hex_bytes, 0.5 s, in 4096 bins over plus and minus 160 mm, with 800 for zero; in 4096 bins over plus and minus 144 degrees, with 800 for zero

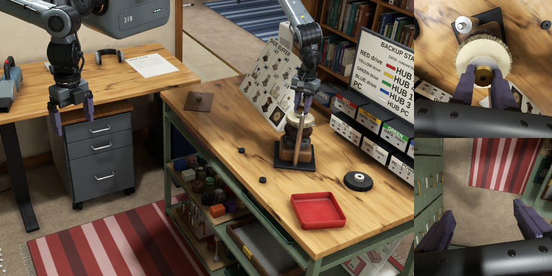R -347 705 1157, 0 100 0, 66 0 75, 94. L 383 872 1587, 0 100 0, -83 0 56, 29. Base. Camera 1099, 2 54 84, 100 -3 0

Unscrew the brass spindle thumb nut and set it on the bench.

8008008008008008000007FE8068028047FF472FFF800800800
